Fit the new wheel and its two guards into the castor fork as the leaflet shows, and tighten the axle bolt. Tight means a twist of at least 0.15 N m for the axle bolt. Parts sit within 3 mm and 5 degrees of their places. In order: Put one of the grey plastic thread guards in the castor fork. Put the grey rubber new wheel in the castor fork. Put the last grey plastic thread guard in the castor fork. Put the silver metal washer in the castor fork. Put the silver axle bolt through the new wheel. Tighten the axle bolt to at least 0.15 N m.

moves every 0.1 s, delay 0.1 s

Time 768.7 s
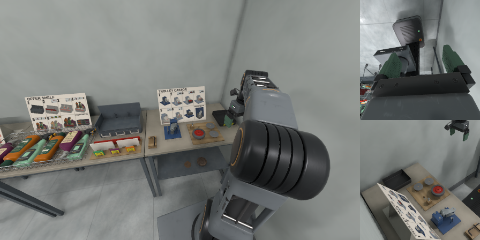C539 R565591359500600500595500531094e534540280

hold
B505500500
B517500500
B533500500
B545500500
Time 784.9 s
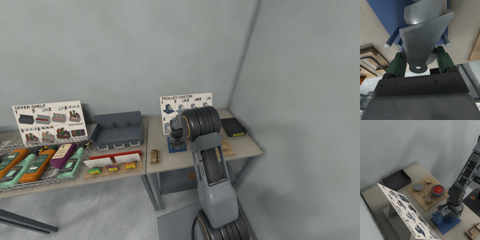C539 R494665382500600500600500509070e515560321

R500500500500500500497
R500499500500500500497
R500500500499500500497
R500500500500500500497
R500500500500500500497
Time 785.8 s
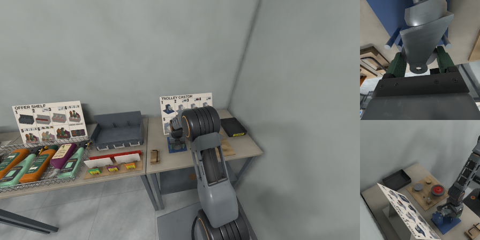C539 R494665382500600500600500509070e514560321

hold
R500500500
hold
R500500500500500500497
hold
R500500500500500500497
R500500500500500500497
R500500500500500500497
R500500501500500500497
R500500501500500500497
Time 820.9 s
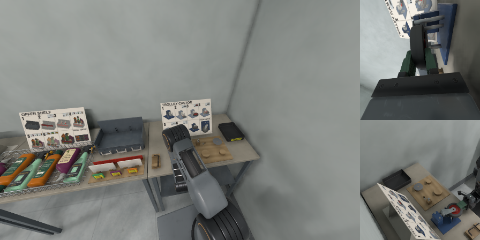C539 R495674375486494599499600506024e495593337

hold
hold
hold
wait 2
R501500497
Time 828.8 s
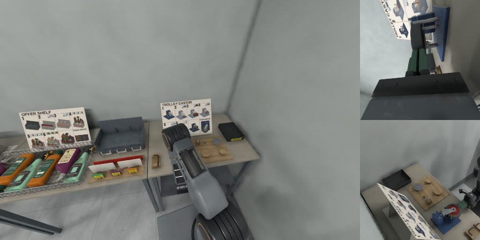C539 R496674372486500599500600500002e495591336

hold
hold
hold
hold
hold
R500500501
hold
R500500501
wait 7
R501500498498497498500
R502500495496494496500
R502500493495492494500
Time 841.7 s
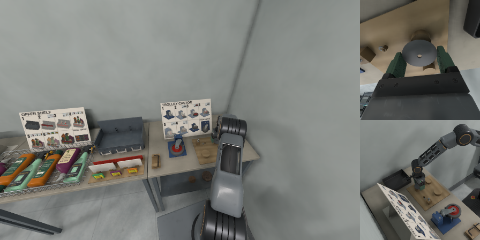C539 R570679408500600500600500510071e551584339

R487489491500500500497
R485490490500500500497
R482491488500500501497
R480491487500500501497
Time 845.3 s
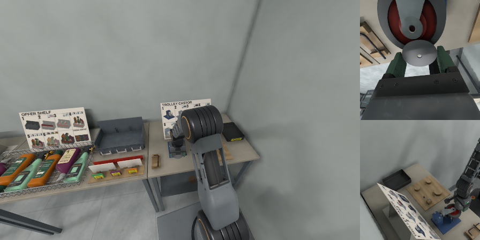C539 R495671369500600500599500510071e514557317

R500501501499501500500
R500501501
R500500502
hold
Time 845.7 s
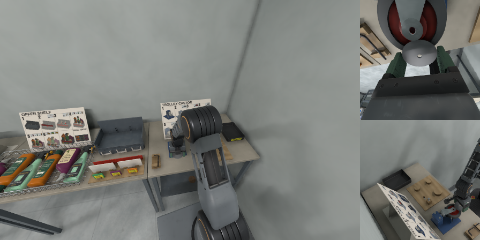C539 R495671370500600499600500509071e514557318

R500500502
R500500502
R500500502
R500500502
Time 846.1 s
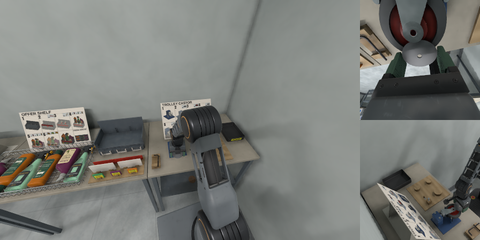C539 R495671371500600499600500509071e514558318

hold
R500500502
R499500504
R499500505
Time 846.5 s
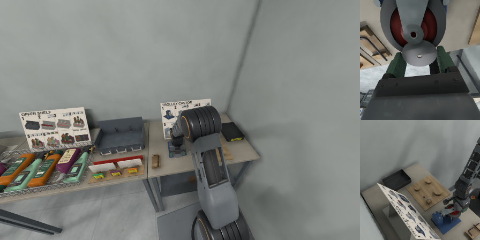C539 R495671371500600499600500509071e514558319

R500500499
hold
hold
hold
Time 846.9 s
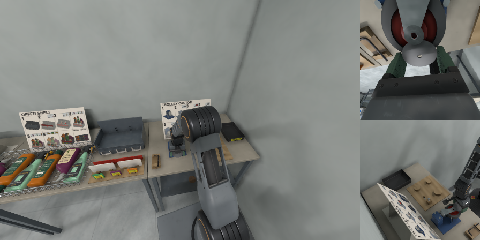C539 R495671372500600499600500509071e514558319

hold
hold
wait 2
R501499501500499500500
R501499502
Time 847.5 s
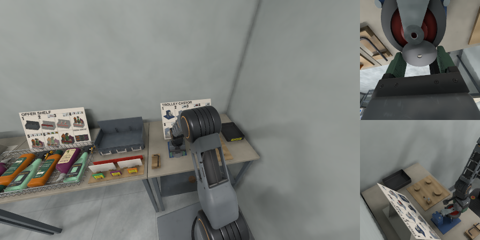C539 R495671372500600499600500509071e514558319

R500500502
R500500502
R500500502
R500500502
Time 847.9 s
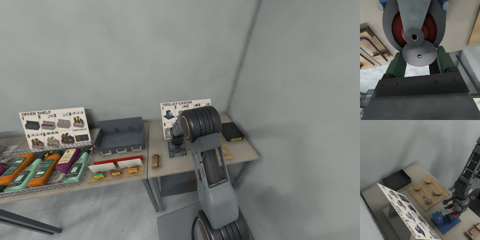C539 R495671373500600499599500510071e514558319

R500500502
R500500503
R500500504
R500500505
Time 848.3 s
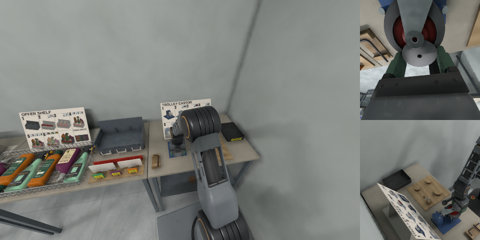C539 R495671373500600499599500510071e514559320

R499500505
R499500505
R500500505
R500500505
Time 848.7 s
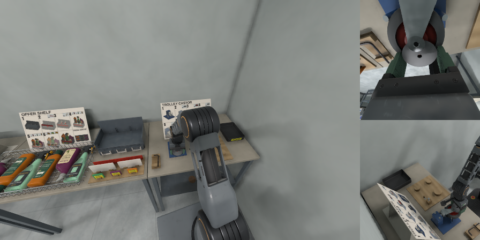C539 R494671375500600499599500510071e514560321

R500500505
R500500504
R500500504
R499500505
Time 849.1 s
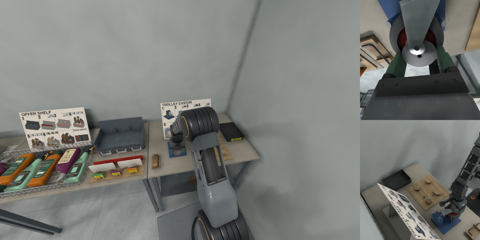C539 R494671378500600499599500510071e514561322

R499500505
R500500500
hold
hold
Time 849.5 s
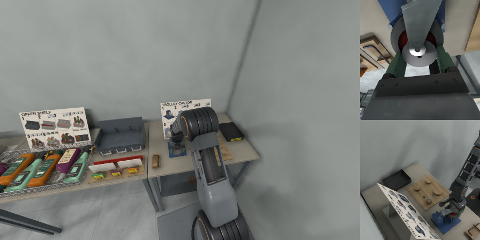C539 R494671378500600499599500510071e514561322

R500500499
hold
R500500500500500500497
R500500500500500500497
R500501500501501500500
R500501501502501501497
R500501502
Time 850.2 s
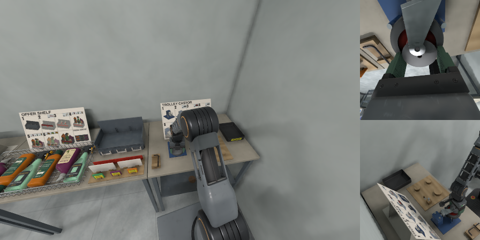C539 R494671378500600500600500510071e514561322

R500500503
R499501503
R499501504
R500500500500500500500
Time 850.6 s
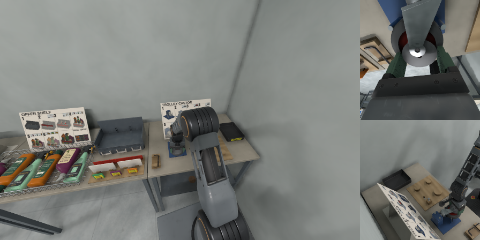C539 R494671379500600500600500509071e514561322

hold
hold
hold
hold
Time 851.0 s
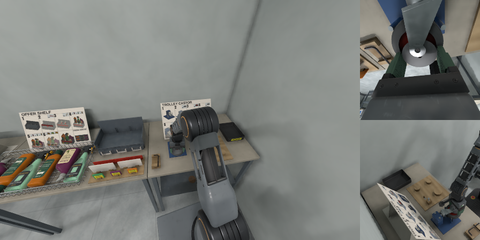C539 R494671379500600500600500509071e514561322

hold
R500501500
hold
R500501501
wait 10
R499500500
hold
R500500501
R500500502
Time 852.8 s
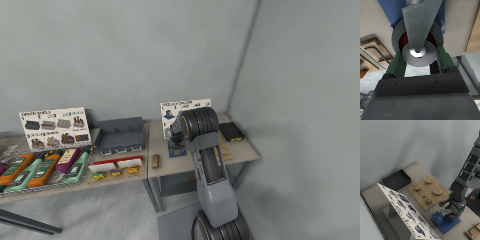C539 R494671379500600500600500509071e514561322

hold
R500500502
R500500502
R500500502
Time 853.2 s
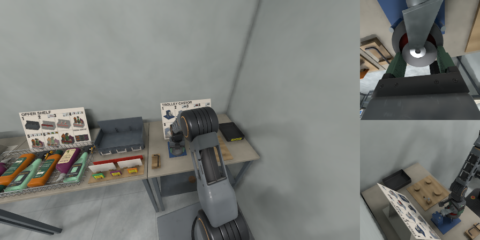C539 R494671379500600500600500509071e514561323

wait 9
R500500501501500500514
R500500501501500500505
hold
R500500500
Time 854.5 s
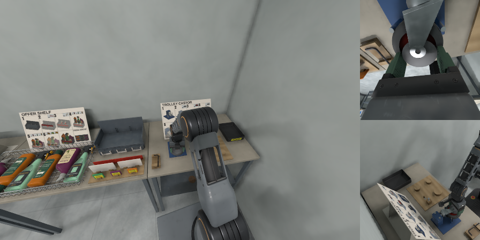C539 R494671380500600501600500509075e514561323

R500500499500500500497
hold
R500500500
R500500500500500500497
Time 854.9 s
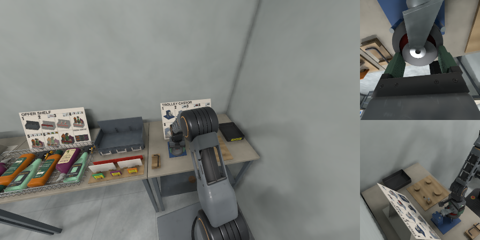C539 R494671380500600501600500509080e514561323

hold
hold
hold
hold
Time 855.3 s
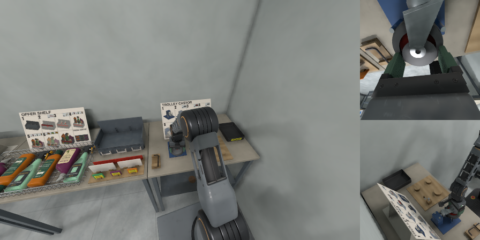C539 R494671380500600501600500509077e514561323

R500500500500500500497
hold
R500500500500500500497
hold
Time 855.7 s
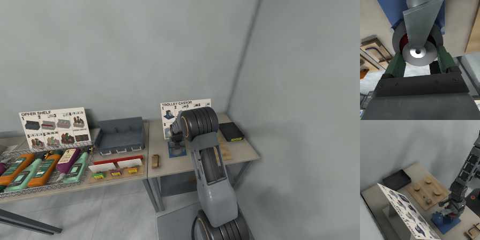C539 R494671380500600501600500509071e514561323

R500500500500500500497
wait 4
R500499501
R500499502
R500500502
R500500502
